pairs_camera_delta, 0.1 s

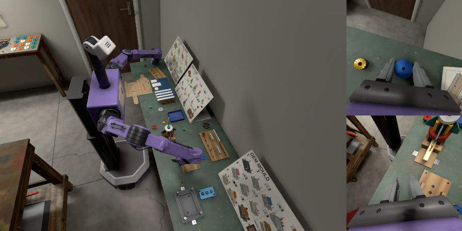R 14 266 1131, -49 25 84, 59 -61 53, 31. L -202 -579 1936, -27 9 96, 92 -29 28, 48. Base. Camera 1171, 4 -63 -78

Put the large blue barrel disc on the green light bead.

R: position x=+0 y=+0 z=+0 | L: position x=+6 y=+2 z=-34 rotation rx=-0.2 ry=+3.8 rz=+4.7 grip=-10 | base forward=+0 left=+0 turn_left=+0.0
